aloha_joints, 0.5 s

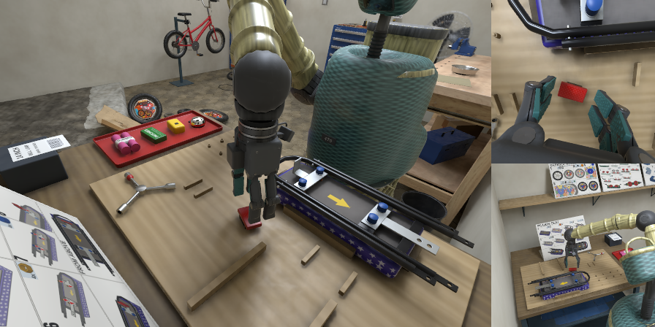R joints 137 2 50 86 -35 -68 73, 715 158 74, -1 0 -100, 30 95 0, 70. Torso joints 404. Camera 978 428 415, -55 -62 -56, -77 64 5
[2.391, 0.028, 0.879, 1.507, -0.606, -1.194, 1.272, 0.62, 0.404]

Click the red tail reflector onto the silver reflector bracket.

[2.381, 0.027, 0.868, 1.512, -0.610, -1.170, 1.274, 0.60, 0.404]
